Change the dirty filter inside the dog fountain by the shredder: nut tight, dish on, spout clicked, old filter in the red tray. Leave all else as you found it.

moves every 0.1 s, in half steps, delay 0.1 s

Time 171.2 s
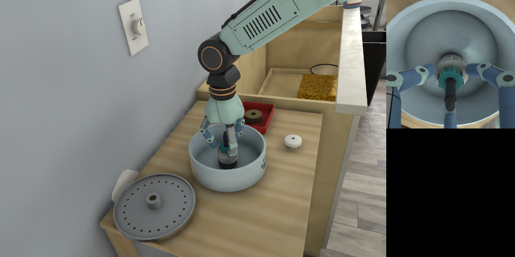C535 R510616394498600501597502475048t500468646i528516646m472516646e577513352

R501498497502410499500
R502498499502396499500
R500498500500392500500
R500500500500388500500
R500500500500388500500
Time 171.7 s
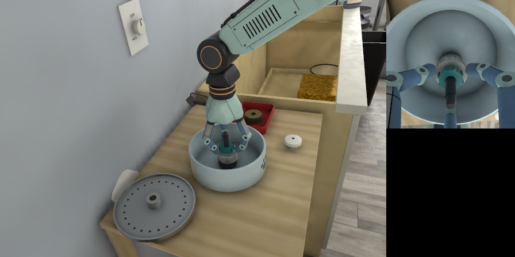C535 R510616393498600501580501560049t500468646i528516647m472516646e577513352

R500500500500390500500
R500500500500392500500
R500500500500392500500
R500500500500392500500
R500500500500390500500
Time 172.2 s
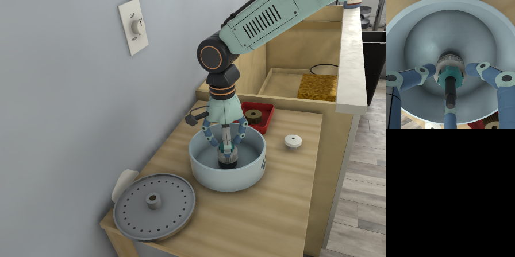C535 R510616393499600501490499599049t500468646i528516647m472516646e577513352

R500500500500390500500
R500500500500390500500
R500500500500390500500
R500500500500392500500
R500500500500390500500
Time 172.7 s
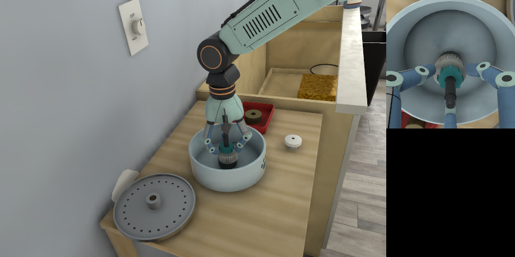C535 R510616393498600501409498542049t500468646i528516647m472516646e577513352

R500500500501390502500
R500500500501390502500
R500500500502392499500
R500500500502390499500
R500500500500392500500
